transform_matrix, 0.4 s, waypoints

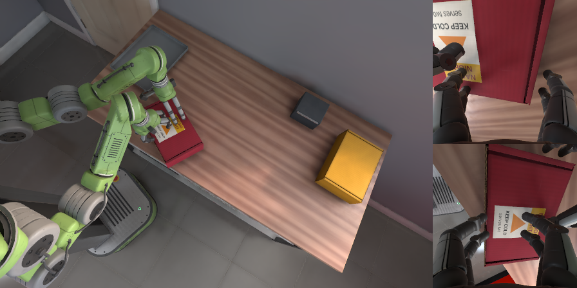R 478 -66 103, 21 -1 -98, 98 -6 21, 60, tips 19 -38 147, 18 38 147, -18 38 147, -18 -38 147. L 586 -12 73, 1 -21 -98, 20 96 -21, 126, tips 18 74 146, 18 -75 146, -18 -74 146, -18 74 146. Base. Camera 384 -423 947, 25 18 -95, 74 -67 7
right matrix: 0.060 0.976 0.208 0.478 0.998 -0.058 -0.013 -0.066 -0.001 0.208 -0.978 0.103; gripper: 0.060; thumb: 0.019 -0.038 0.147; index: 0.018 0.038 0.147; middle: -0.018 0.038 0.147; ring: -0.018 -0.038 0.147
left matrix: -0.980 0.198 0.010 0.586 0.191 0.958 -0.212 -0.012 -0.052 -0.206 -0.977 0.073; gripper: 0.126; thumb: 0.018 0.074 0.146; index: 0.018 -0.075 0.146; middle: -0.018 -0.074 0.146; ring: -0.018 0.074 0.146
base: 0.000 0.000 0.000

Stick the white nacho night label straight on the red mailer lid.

right matrix: 0.078 0.950 0.303 0.483 0.989 -0.111 0.094 -0.120 0.123 0.292 -0.948 0.128; gripper: 0.080; thumb: 0.019 -0.048 0.147; index: 0.018 0.048 0.147; middle: -0.018 0.048 0.147; ring: -0.018 -0.048 0.147
left matrix: -0.981 0.190 -0.024 0.562 0.192 0.966 -0.175 -0.011 -0.010 -0.176 -0.984 0.089; gripper: 0.119; thumb: 0.018 0.074 0.147; index: 0.018 -0.062 0.151; middle: -0.018 -0.070 0.148
